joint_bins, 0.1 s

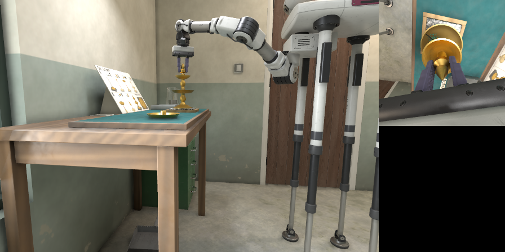R joints -54 117 83 81 65 100 -148, 775 92 1045, 1 1 -100, 89 46 1, 29. Torso joints 542. Base. Camera 477 1279 894, 21 -97 -12, -98 -22 0

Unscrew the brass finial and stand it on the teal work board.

127 129 128 128 127 127 121 90 128 128 128 128
